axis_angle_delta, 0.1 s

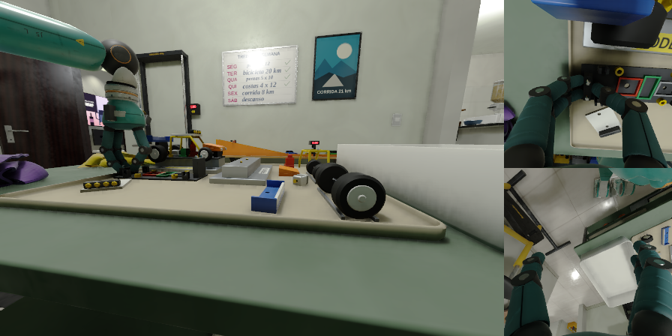R 291 -232 1178, 0 0 -100, 0 100 0, 126, tips 0 -75 146, 12 74 147, -12 74 147. L 330 517 879, -1 1 -100, 46 -89 -1, 9, tips 0 13 143, 12 -13 145, -12 -13 145. Base. Head 34 9. Camera 168 52 936, 82 56 -15, 56 -83 0

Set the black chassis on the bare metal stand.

right position: 0.0 0.0 0.0
left position: 0.0 0.0 0.0; gripper: 0.0; thumb: 0.0 -2.3 -1.3; index: 0.0 1.9 -0.9; middle: 0.0 1.9 -0.9
base: 0.0 0.0 0.0
head: -0.2 0.0
